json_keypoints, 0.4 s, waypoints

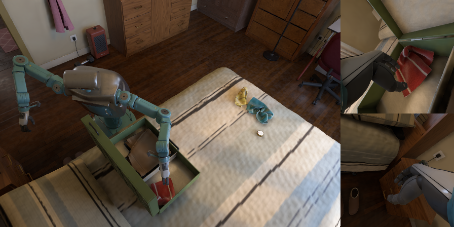R 468 -369 91, -7 0 -100, 100 2 -7, 42, tips 15 18 124, 21 75 126, 4 75 125. L 647 615 109, 6 4 -100, -90 -43 -7, 47, tips 15 -16 124, 21 -78 126, 4 -78 125. Base. Camera 1146 650 1409, -61 -5 -79, -18 98 7
{"right": {"points": [476.5, -369.4, 210.7, 437.0, -370.1, 93.2, 498.5, -368.6, 88.7], "thumb": [15.3, 18.3, 124.5], "index": [21.3, 74.8, 125.7], "middle": [4.0, 75.3, 125.5]}, "left": {"points": [640.2, 610.8, 229.1, 616.7, 600.9, 107.1, 677.5, 629.5, 111.6], "thumb": [14.9, -15.6, 124.5], "index": [20.9, -78.0, 125.5], "middle": [4.1, -77.9, 125.2]}, "base": [0.0, 0.0, 0.000]}

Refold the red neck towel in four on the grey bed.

{"right": {"points": [476.6, -369.5, 210.3, 436.8, -370.2, 92.9, 498.6, -368.7, 88.3], "thumb": [15.3, 17.6, 124.4], "index": [21.3, 74.7, 125.7], "middle": [3.9, 75.4, 125.4]}, "left": {"points": [639.0, 614.3, 165.1, 615.9, 599.1, 43.6, 672.2, 635.9, 47.0], "thumb": [15.0, -14.6, 124.5], "index": [20.9, -79.0, 125.5], "middle": [4.2, -78.3, 125.9]}, "base": [-0.1, 0.1, 0.000]}
